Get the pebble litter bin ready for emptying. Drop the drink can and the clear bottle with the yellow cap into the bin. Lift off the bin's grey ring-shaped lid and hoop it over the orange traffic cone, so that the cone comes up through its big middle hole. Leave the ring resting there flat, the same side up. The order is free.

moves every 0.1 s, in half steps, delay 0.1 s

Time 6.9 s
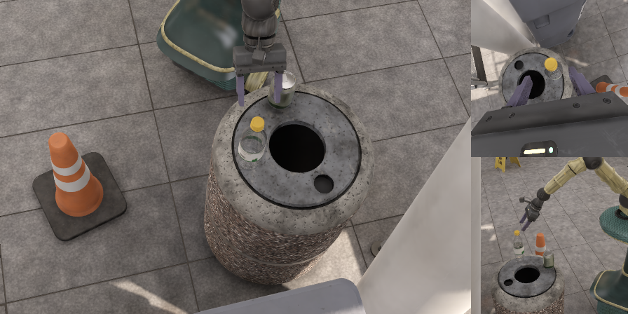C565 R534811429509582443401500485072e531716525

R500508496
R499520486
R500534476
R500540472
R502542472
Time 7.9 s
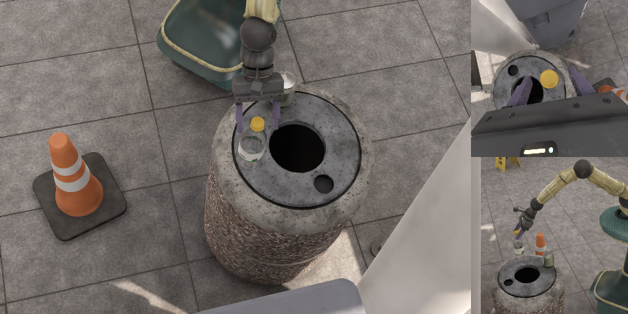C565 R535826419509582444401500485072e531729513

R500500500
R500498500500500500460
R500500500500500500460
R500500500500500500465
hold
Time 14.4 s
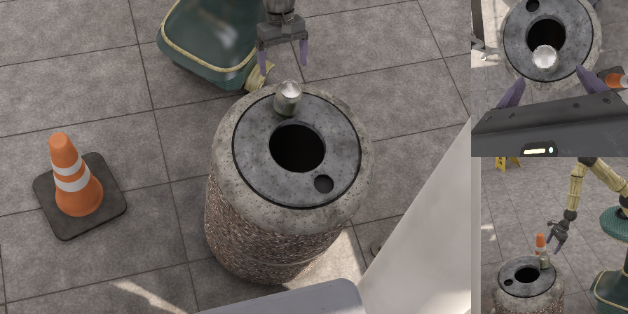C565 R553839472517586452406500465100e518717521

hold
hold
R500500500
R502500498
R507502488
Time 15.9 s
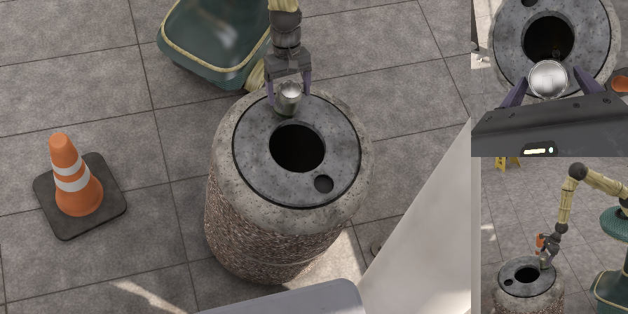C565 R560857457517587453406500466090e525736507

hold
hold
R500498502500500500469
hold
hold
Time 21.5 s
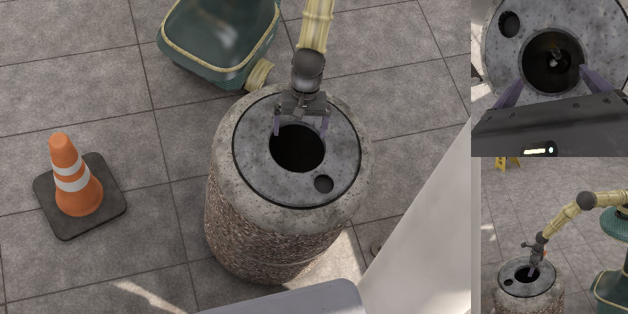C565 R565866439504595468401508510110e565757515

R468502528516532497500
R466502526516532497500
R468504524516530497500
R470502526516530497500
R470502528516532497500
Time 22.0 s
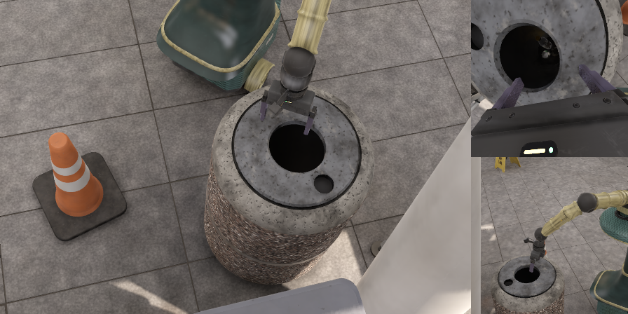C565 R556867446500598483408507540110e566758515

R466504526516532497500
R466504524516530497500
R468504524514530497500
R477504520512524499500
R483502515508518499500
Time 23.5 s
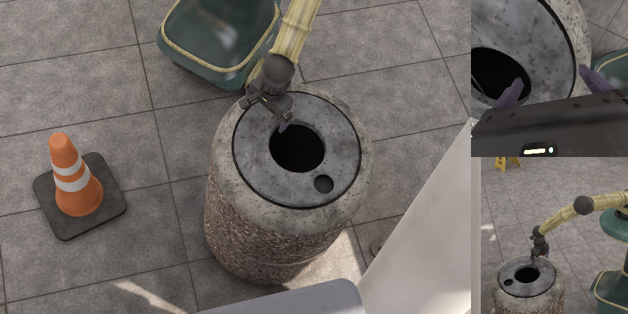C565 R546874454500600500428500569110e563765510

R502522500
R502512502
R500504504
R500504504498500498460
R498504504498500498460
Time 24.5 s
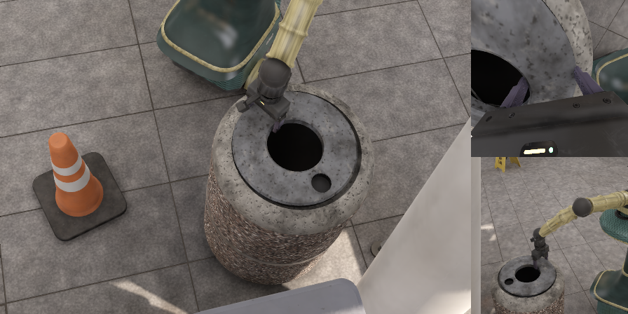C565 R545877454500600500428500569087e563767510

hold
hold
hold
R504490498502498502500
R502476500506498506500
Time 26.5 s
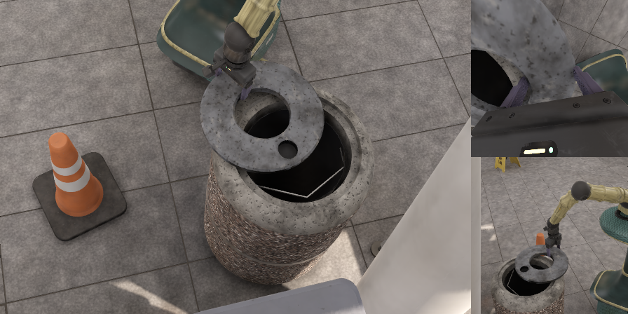C565 R521873477500600500428500569087e548748508

R493504508500500500523e492500495
Re496502498
hold
hold
hold
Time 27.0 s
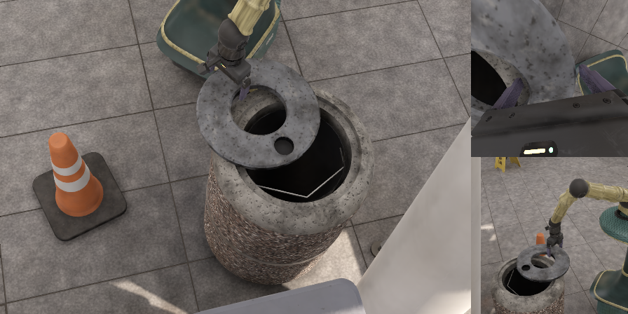C565 R520874478500600500428500569110e547748508

R500498502
R496500500
hold
hold
hold
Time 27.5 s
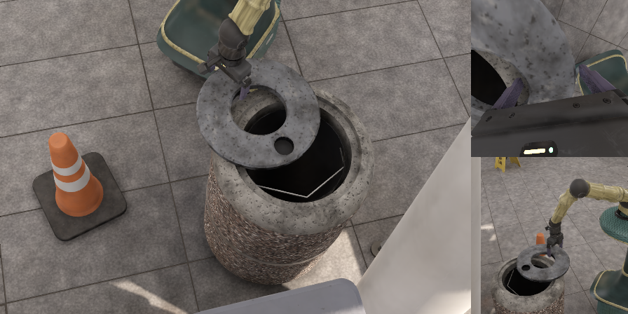C565 R520874479500600500428500569110e547748508

hold
R500500500
R500500498
hold
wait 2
R500496502494500494500
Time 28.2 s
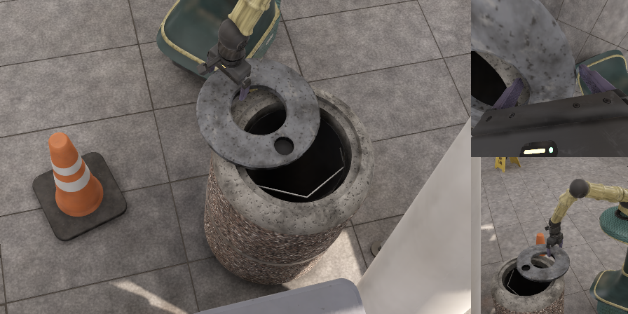C565 R520874478500600500428500569110e547748507

R498490502489500487500
R496484504483500483500
R498482506481500479500e408462494
R495482510480500477500e436476498
R493490510478500476500
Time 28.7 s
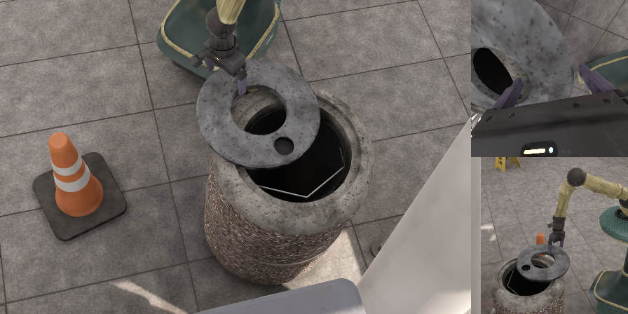C565 R519870480516598485430522568110e527739506

R494494506476500476500
R492496505474500474500
R491496507472500472500
R489496509472500472500
R489496507472500472500
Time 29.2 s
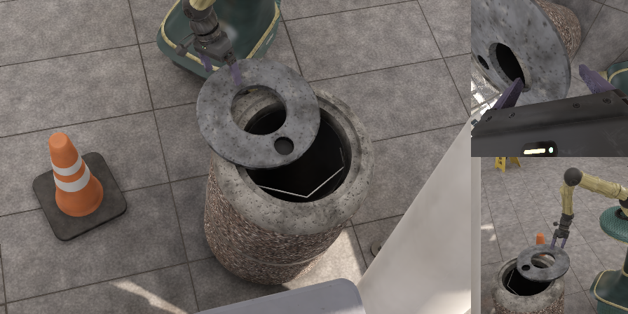C565 R517869482539584463439554559110e518745501

R491496507474500472500
R493498510474500472500
R495500508474500472500
R498504506474500472500
R498504504472500472500
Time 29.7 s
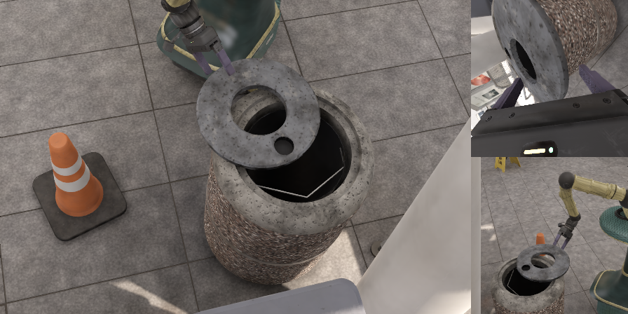C565 R515869483557560444457580542110e499760496

R498504504472500472500
R496506504474500472500
R500506500474500472460
R506508494474500472460
R515512491474500472460
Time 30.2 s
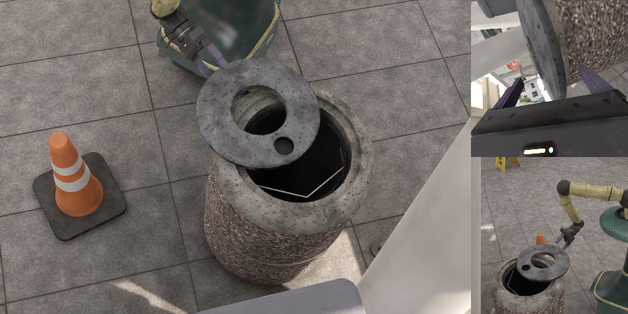C565 R515871483569528433480596520085e482781496

R519514485474500472467e453578515
R521512481478500476477e446566522
R522508477483500483500e456548521
R526506474489500489500e479534513
R528504474494500494500e500518502
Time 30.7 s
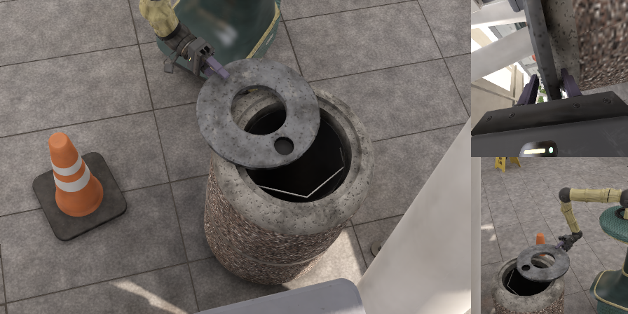C565 R521874478572502430499600501044e472797500

R526502476498500498500
R524500478
R519500481
hold
hold
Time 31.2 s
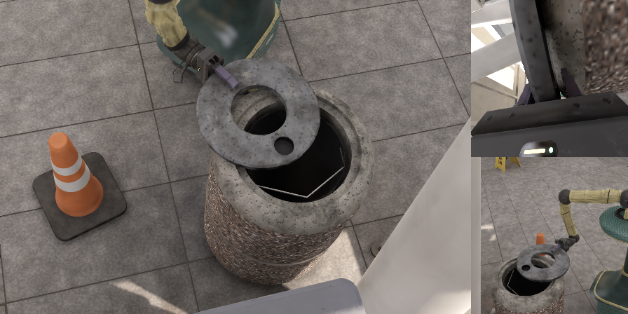C565 R526874473572500431500600500044e475798499

R500498500500500500460
R500498500500500500460
R500500500500500500468
hold
hold
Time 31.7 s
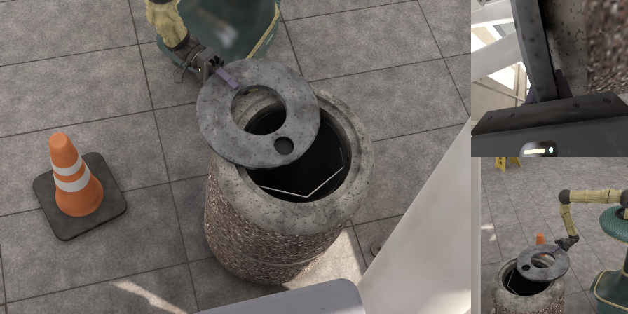C565 R526874473572499431501600500025e475798499

hold
R500490500500500500500
R500478500
R496460502496502498500
R490450501493502491500
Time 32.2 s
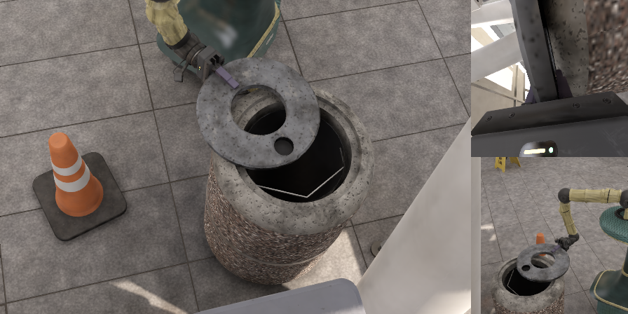C565 R526871473572503430498600502025e475793498

R470456500489506489500
R450466503491512491500
R428480503492520493500
R414490502492522493500e419510543
R399496505492524495500e410516552
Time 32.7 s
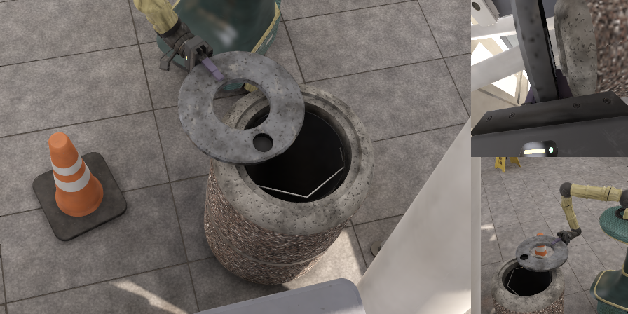C565 R511865473561500421500600500025e463789504

R387494506490526493500
R387494506490528493500
R387494506490528495500e422510563
R387496508492528495500e421502567
R383496510492530495500e436502560
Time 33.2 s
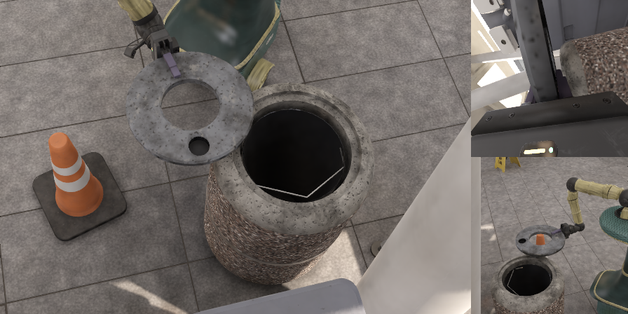C565 R480865475539499408501600499025e443790519

R387502506492532497500e453510549
R388508502490532497500e461522545
R398518501490534497500e467532542
R408528500492536499500e473540538
R422538499494536500500e482548531
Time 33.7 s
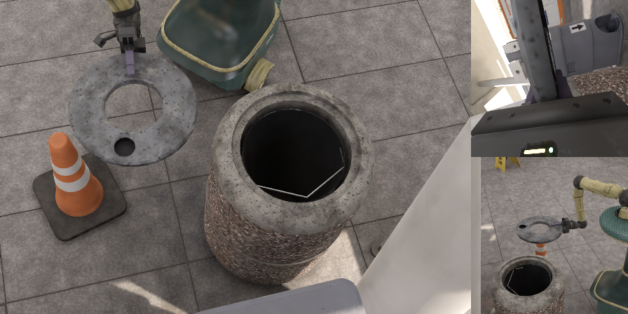C565 R451871475507499400501600499025e433795530

R428544495492534499500e488556527
R434546493492534499500e494562524
R436546496492536501500e498562522
R438544496494534502500e500562522
R440542496494532502500e505558518
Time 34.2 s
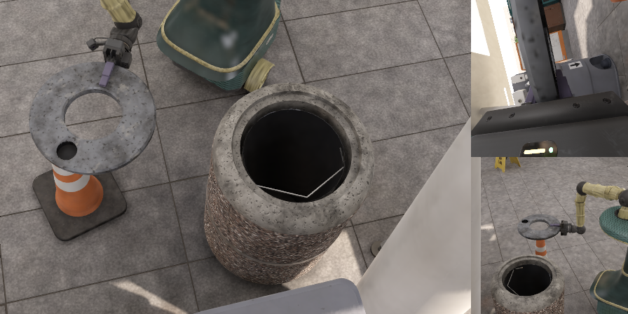C565 R432885474472501404502600500025e431808536

R436536496492528503500e507554517
R436528498492522503500e505546516
R440518496492516503500e503534516
R444510494492512503500e503528512
R456504497492506505500e503522510
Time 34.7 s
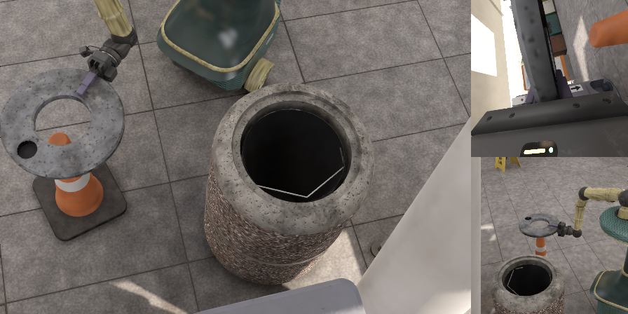C565 R415894473453501412503600500025e432817540

R470498500492504505500e504518506
R488496499e504514504
R498492498e504512502
Re504510502
R502490500491500507500
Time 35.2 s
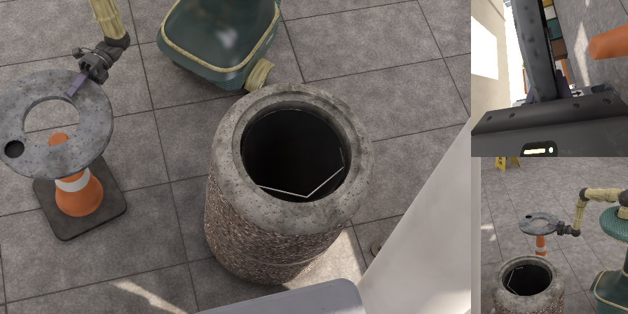C565 R411894473451501413502600500025e432818540

R502492500491500507500
R502492498491500507500
hold
R500492500492500505500
hold
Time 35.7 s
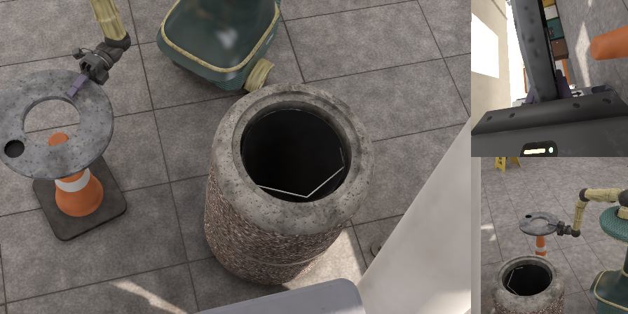C565 R411894472451499413500600499025e432819540

R500494502492500505500
R500502500e500506502
R500516500492500505500e498524502
R502530502e498538504
R502542500e500548504
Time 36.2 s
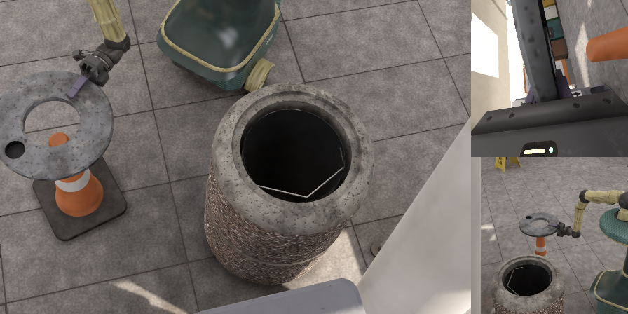C565 R411899473451499413500600499025e432824540

R502550498e502554502
R502548498e504554502
R500542498e500548502
R500528498e496536502
R500512500e500524504
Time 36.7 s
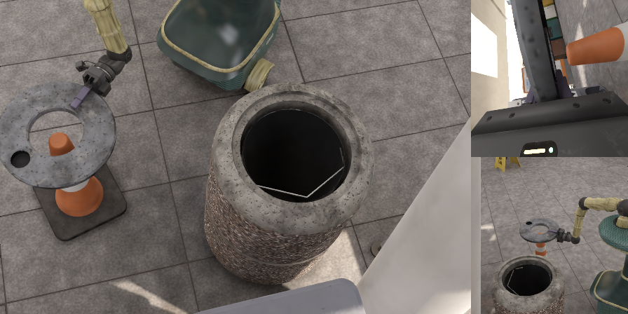C565 R411913472452499412500600499025e432838540

R500498502e502510506
Re502504504
R500496502
hold
hold
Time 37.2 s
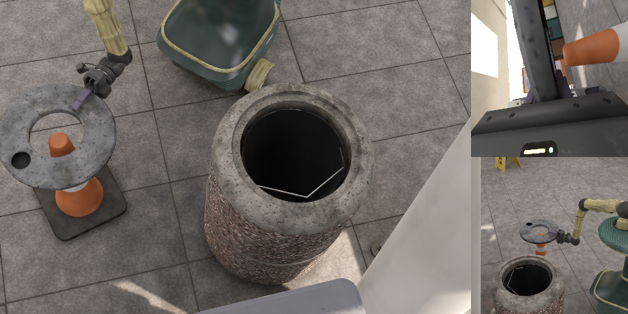C565 R411914473451499413500600499025e432839540

R500500502
R500512502494500504500
R500526502498500502500
R498536502498500502500
R498540506498500502500
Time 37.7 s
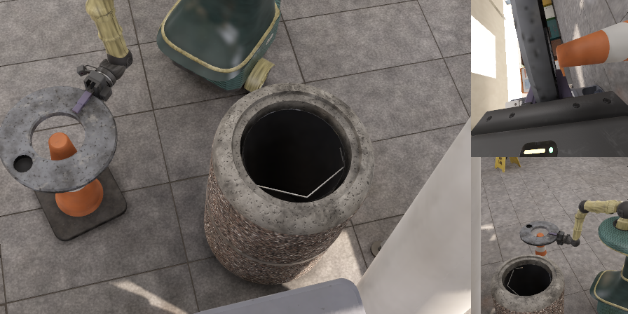C565 R411921473452501412501600501025e434844540

R498538506498500502500
R498528504
R500516502494500504500
R500502502
R502496500
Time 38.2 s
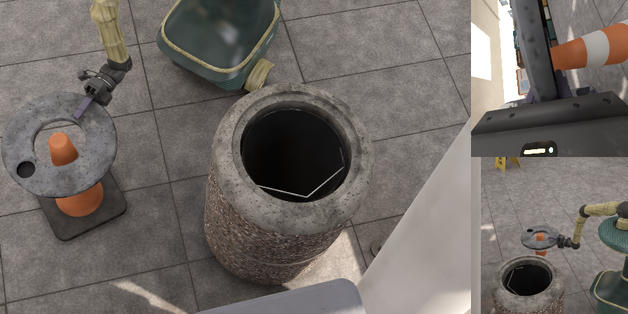C565 R410929474452505412502600504025e437850541

hold
hold
R500490502
hold
hold
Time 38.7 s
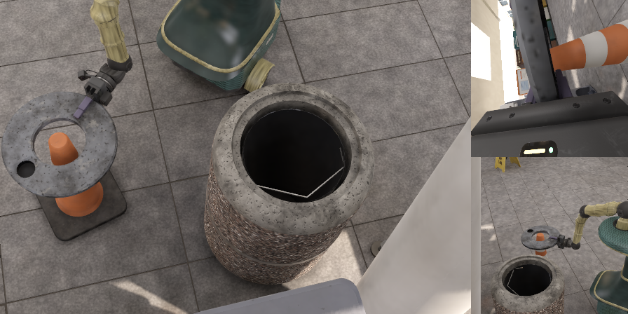C565 R410929474452505413502600504025e437850542

R502498496
R504506496e503506490
R504514498e502516494
R500520500e502526502
R498524500e502534504
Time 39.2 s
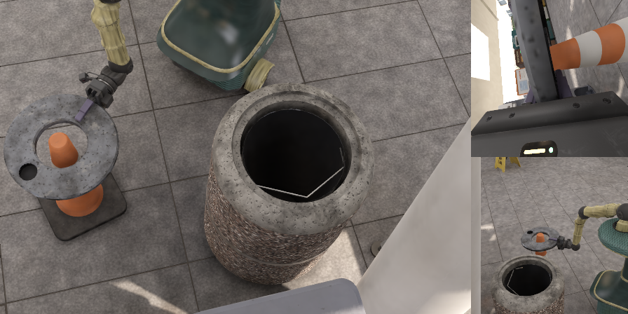C565 R411934473452505412503600505025e437854540

R500532500e502540504
R500540502e500542504
R496542502e500548504
R498548502492502505500e504554504
R504554500e506560504
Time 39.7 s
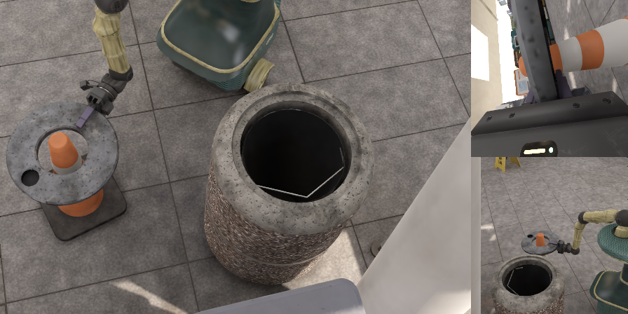C565 R411947473452505413503600505025e438867540

R502550500e504556504
R498542502e500546504
R496538502e498544504
R498538500e498546504
R500538500e498544502
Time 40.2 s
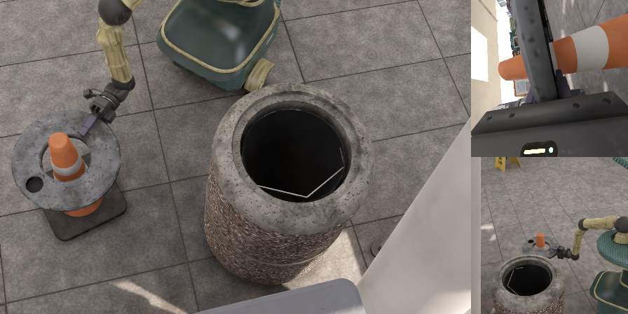C565 R411961474451506413503600505025e439881540

R500536500e498544502
R500540500e500546502
R500540500e500546502
R502540498e500546502
R502536500e498542502
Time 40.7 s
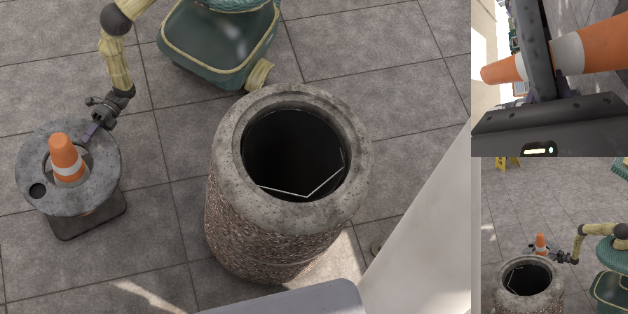C565 R410973474451506413503600505025e438894540

R500536498e498542502
R500538498e498544502
R502540498e500546502
R502540498e500546502
R500538498e500544502
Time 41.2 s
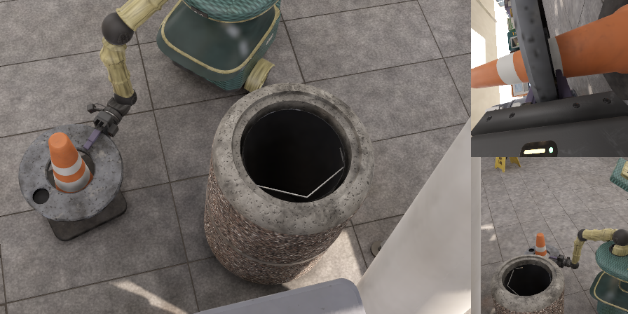C565 R411986474452506413503600505025e438906540

R500538498e498544502
R500536500e498544502
R500538500e500546504
R498538502e498544504
R498540502e498544504
